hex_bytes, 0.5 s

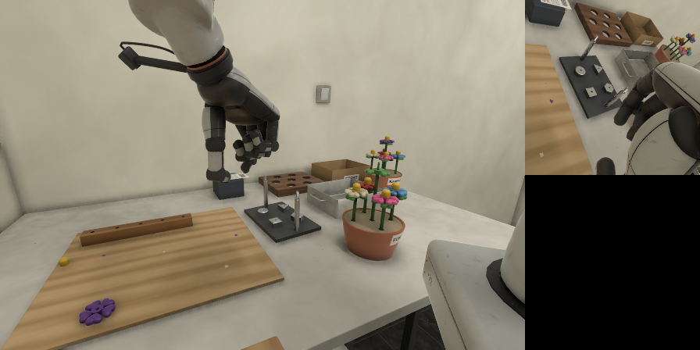R -52 129 447, 2 100 1, 45 -2 89, 31, tips 23 30 157, 23 103 159, 9 62 105, -14 57 94, -31 55 85. Base. Camera 365, 0 27 96, 100 1 0

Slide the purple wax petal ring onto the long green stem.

BB2423A918117FF757C61800800800800800800800800800800800800800800800800800800
